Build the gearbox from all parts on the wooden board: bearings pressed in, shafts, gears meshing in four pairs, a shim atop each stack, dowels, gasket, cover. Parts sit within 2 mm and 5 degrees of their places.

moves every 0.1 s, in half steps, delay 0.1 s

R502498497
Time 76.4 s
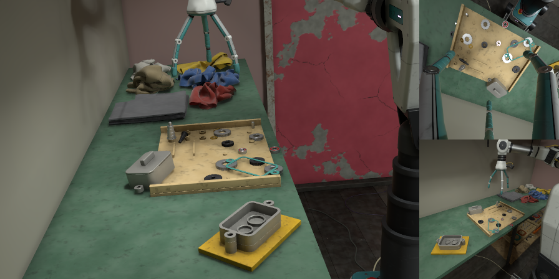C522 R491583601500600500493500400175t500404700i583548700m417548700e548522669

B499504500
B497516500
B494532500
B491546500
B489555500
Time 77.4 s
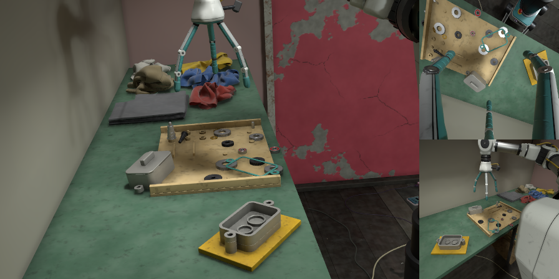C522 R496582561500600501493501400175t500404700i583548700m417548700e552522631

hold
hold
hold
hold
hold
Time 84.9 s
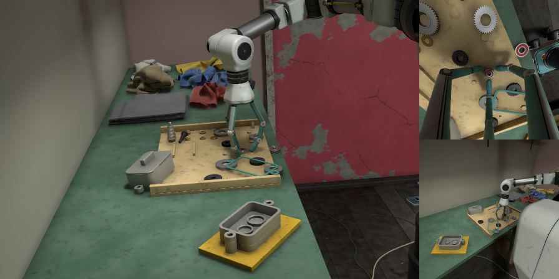C522 R512644597501600500551499414037t500475700i522512700m478512700e577550654

Rt500505500i495497500m504498500
Rt500505500
Rt500505500i496497500m504497500
Rt500505500i496497500m504497500
Rt500505500i496498500m504497500
Rt500505500i495498500m504498500
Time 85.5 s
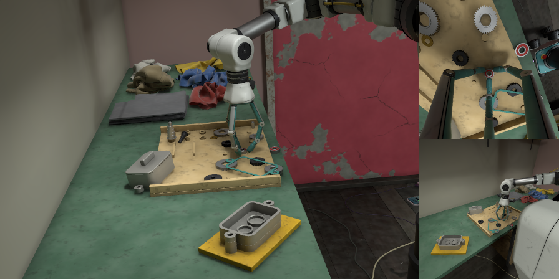C522 R512644597501600500551499414022t500483700i515509700m484509700e577550654

Rt500503499i496498499m504498499
Rt500507497i491495496m510495496
Rt500511496i486492494m515492494
R502498497i486492494
R502486494m514491495
R501474484m514492495
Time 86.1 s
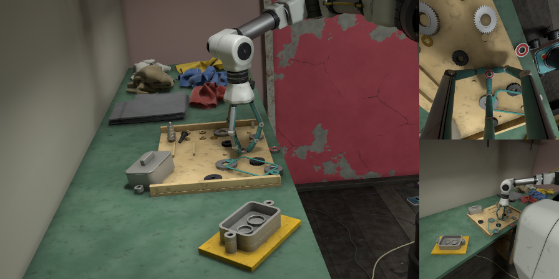C522 R512644597501600500551499414019t500485699i514508699m485509699e577550654

R498460454501492503500m514491495
R499456419502486501500
R499458386500478500500
R497462366500476500500e419484444
R498468357500474500500e412482433
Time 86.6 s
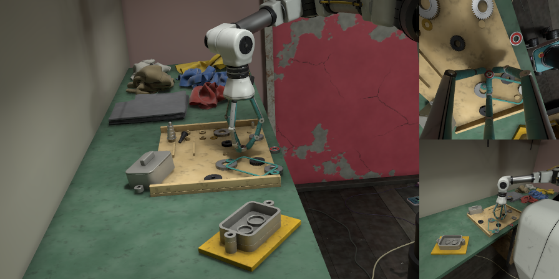C522 R512636581500600500559500420019t500485699i514507699m485509699e567547648

R496472353500472500500
R498476352500472500500i486494496
R497478351498472499500
R498478352498474499500
R498480352498474499500
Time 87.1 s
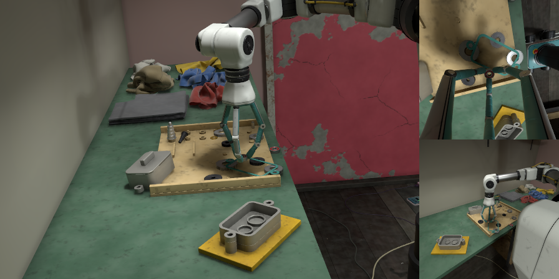C522 R510632554500600500573500431019t500485699i514508699m485509699e548545630

R497482354499474502500e428492389
R497484351499472502500
R497486351499472502500
R497488351500472500500
R498492352500472500500
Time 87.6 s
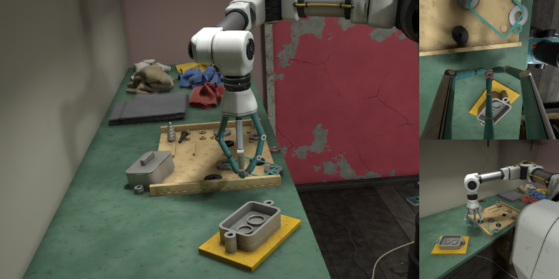C522 R509629524501600500585499447019t500485699i514508699m485508699e533544605

R498494352499472502500
R498496352499474502500
R497500354497474501500
R498508369499476502500
R500518391499480502500
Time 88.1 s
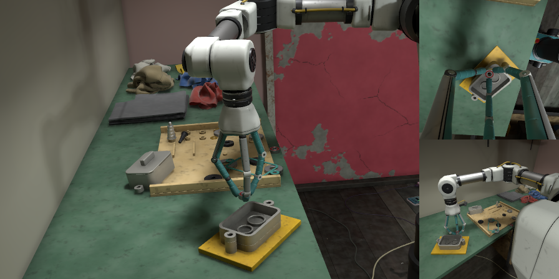C522 R508628493501600500593499464019t500485699i514508699m485509699e527546577

R501524430499488502500
R501526465
hold
R501508498
hold
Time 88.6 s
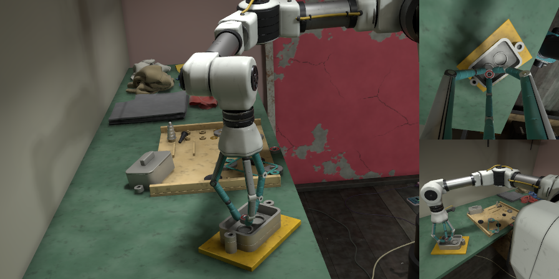C522 R507633482501600500596499471019t500485699i514508699m485509699e526549568

hold
hold
R496502500502500497500
R493506500502500494500
R493512500
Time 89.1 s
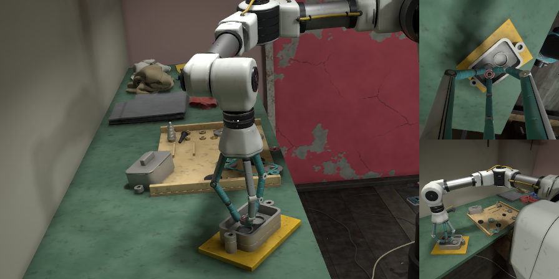C522 R507633482501600500596499471019t500485699i514508699m485509699e526549568

R498516499502500497500t500509497i486494494m515492494
R501516498
R502514497
R501508498
hold
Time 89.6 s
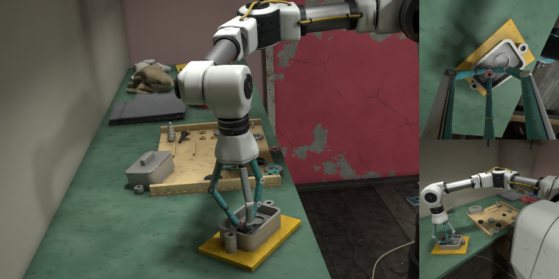C522 R506637482504600501596497471019t500485699i514508699m485509699e526551567

hold
hold
R501500498t500507498i489496497m511494496
Rt500502499i496499499m504498499
Rt500499500i501500500m499500500
Rt500499500i501500500m499500500
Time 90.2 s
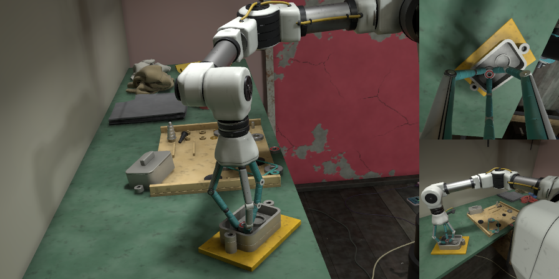C522 R506637482504600501596497471021t500484699i514509699m485509699e526551567

Rt500498500i501501500m498501500
Rt500498500i501501500m497501500
Rt500498500i502501499m497502500
Rm498501500
R504496498t500498500i501501500m500501500
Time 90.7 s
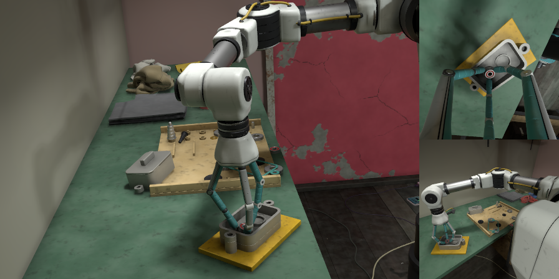C522 R506637482504600501596497471027t500481699i517510699m481511699e526552567

R504488498500500504500i501501501
R507480497497500508500
Rt500499500m500499500
R506488499
hold
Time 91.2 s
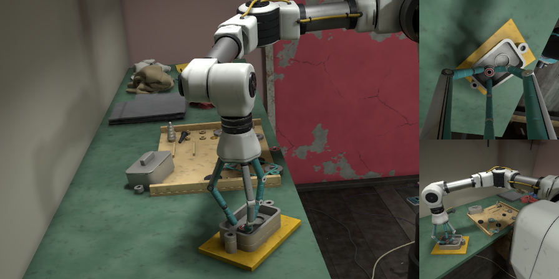C522 R506635482500600500596500471030t500479699i518511700m481511699e526550568

hold
hold
R501500498t500504500i496497500m504498500
hold
R502502497t500504500i495497500m504498500
R502502497t500504500i495498500m504498500
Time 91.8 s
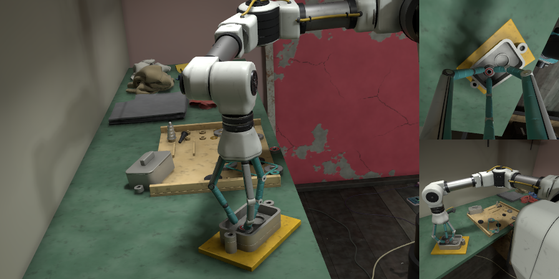C522 R506635482500600500596500471022t500482699i515508700m485509699e526550568

R502502497t500504500i495498500m504498500
R501502498t500504500i495497500m504498500
R501504498t500504500i496497500m504498500
R501506498t500504500i496497500m504498500
R501508498t500504500i495497500m504498500
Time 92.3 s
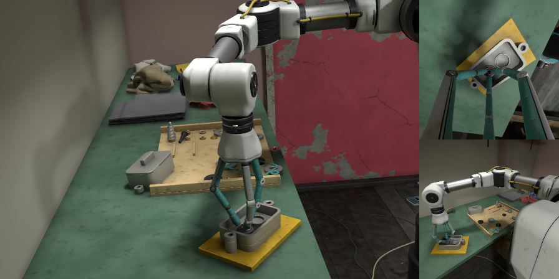C522 R506636482500600500596500471008t500488699i508504700m490506699e526550568

R503512499t500504500m504498500
R501516498t500504500i495498500m504498500
R499522497t500504500i496498500m504498500
R499526497t500504500m504498500
R500528496t500504500
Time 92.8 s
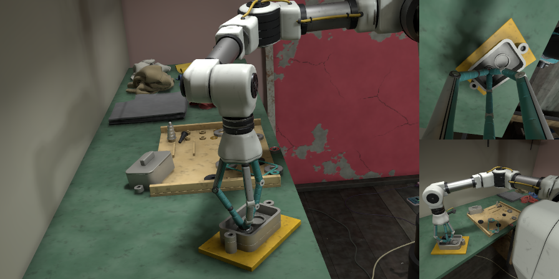C522 R507636482500600500596500471001t500493699i506503699m495504699e526551568

R499528497t500503499i495498499m503497499
Rt500507497i490495496m509494496
Rt500511496i485492494m514491494
Rt500511496m514491494
hold
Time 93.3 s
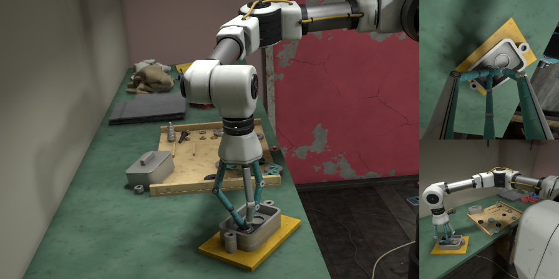C522 R506637482500600500596500471000t500495698i506503698m497503699e526551567

hold
R502508497t500507498i488493496m509493496
R502490501t500495500i500500499m498500499
R503472518500504500500t500483501i512507501m485507500
R504454543499508502500t500479501i517510501m481510501
R510448582499514502500e503464589
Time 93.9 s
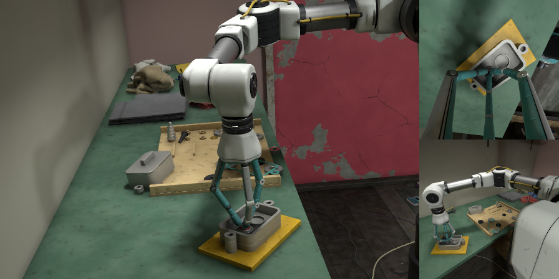C522 R506634484500600500595500469023t500480699i515508699m485508699e526549571

R513458615500520500500e510464615
R513474638501524498500e518474632
R515486644501526498500
R518494644501524498500
R522498641501524498500
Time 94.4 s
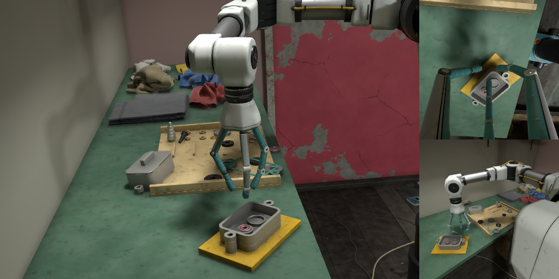C522 R509628511500600499589500455039t500473699i522513699m477513699e531543597

R525500641501526498500
R529502641503526499500
R532506641503526499500
R538508639503526499500
R540510639501524498500e589502622
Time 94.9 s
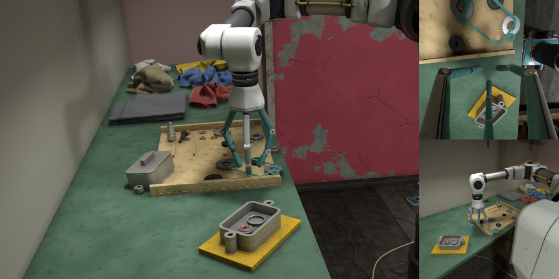C522 R515629541499600500579500439039t500473699i522513699m477513699e544544624

R544510636501526498500
R547510636501524498500
R550514635501526498500
R552516635501526498500
R553518633502526501500
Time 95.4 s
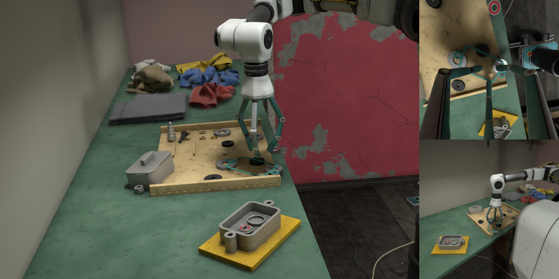C522 R525632570500600499567499426039t500473699i522513699m477513699e566545647

R555520631502524501500e636512581
R554524628503524499500e638512573
R550528616501522498500e629510558
R544532599501520498500
R531534564
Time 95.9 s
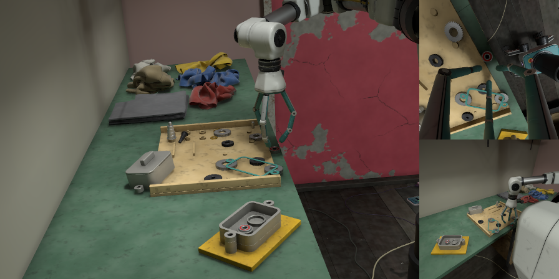C522 R535638595500600499553500415039t500473699i522513699m477513699e593548661

R517532532
R506522509
hold
hold
R501498498
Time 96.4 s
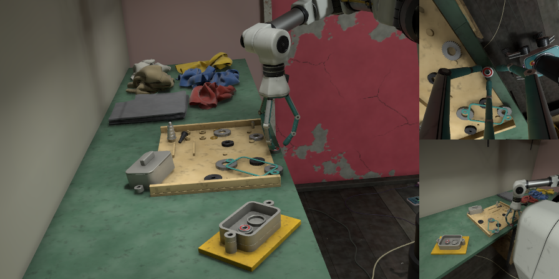C522 R537642600500600500551500414039t500473699i522513699m477513699e597549662

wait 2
R501508498
R501518498
R501524498
R501522498
hold
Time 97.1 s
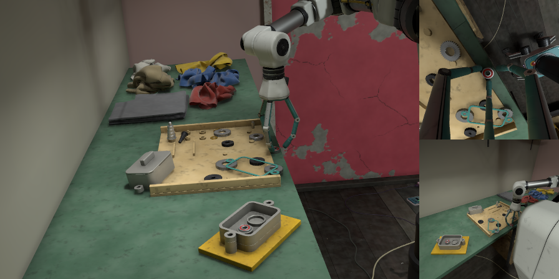C522 R537645600500600500551500414039t500473699i522513699m478513699e596550662

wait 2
Rt500500501
hold
Rm498499500
Rt500504500i496498500m503497500
Rt500505500
Rt500505500
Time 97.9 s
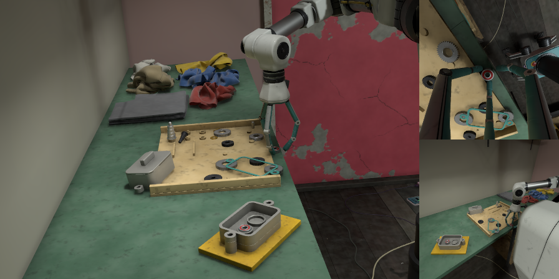C522 R537646600500600500551500414035t500476700i521512699m480513699e596550662

Rt500500499i496498500m499499500
Rt500499500
Ri496498500
Ri496498500
hold
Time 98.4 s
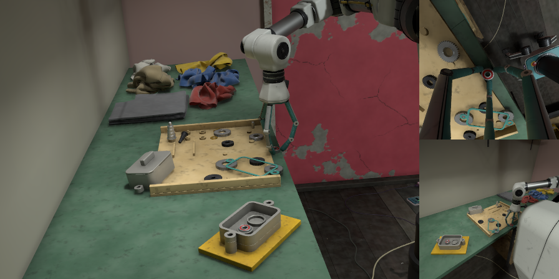C522 R537646600500600500551500414030t500477700i515509699m480512699e596550662

Ri496498500
Rt500501500i499499500m501499500
Rt500506498i494497498m506496498
Rt500510497i489494496m512493497
Rt500512497i486492495m514491496
hold
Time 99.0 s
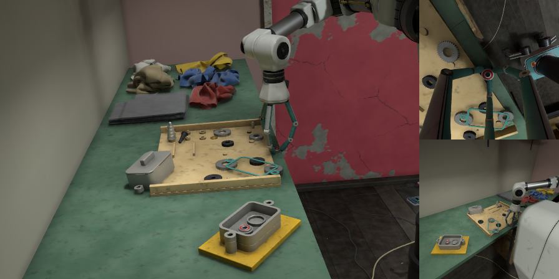C522 R537646600500600500551500414025t500479699i513508699m482512699e596550662

R500492496t500509498i486492495m512490496
R499478494
R492464476t500509497i488493495
R479450447500502500500
R462446414
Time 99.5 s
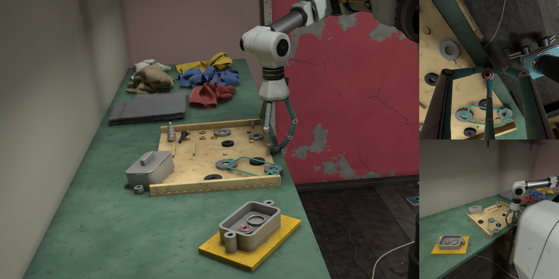C522 R536642597500600500551500414025t500479699i512507699m482511699e593549661

R452452389
R450458374500502500500e376480438
R449464366e375482428
R450468365e379480419
R451472363
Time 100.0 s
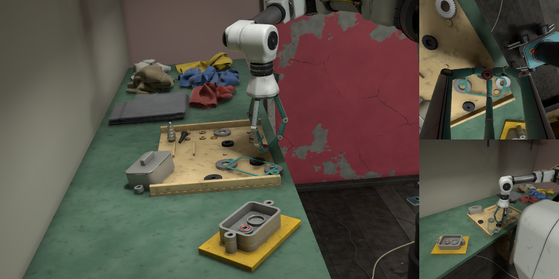C522 R525634573500600500550500413025t500479699i512507699m481511699e568545648

R455476361500502500500
R458478360
R465482357499502502500
R470482356499502502500e416492393
R477484356499502502500e424492388
